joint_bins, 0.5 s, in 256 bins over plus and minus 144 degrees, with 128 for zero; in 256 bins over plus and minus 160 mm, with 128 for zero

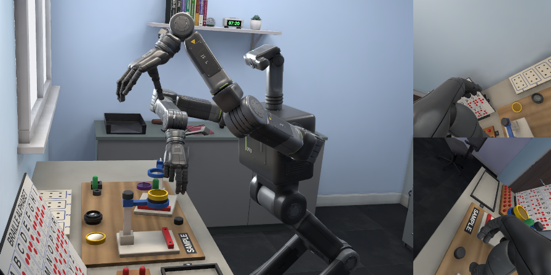R joints 106 15 -93 97 94 -51 9, 436 113 134, 1 0 -100, 26 97 0, 44, tips 15 17 125, 24 77 126, 6 76 125, -10 40 66, -22 39 59. L joints 118 18 -50 57 57 -109 27, 595 179 443, 0 0 -100, -100 0 0, 96, tips 15 12 123, 21 -106 124, 4 -106 125, -13 -107 122, -28 -104 102. Torso joints 225. Base. Camera 973 1408 669, -42 -87 -25, -91 41 7

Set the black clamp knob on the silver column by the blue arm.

128 124 121 132 109 129 160 118 128 128 128 128 128 128 128 128 128 128 128 128 128 128 128 128 128 128 128 128 128 128 255 128 128 128 128 128 128 128 128 128 128 128 128 128 128 128 127 128 128 128
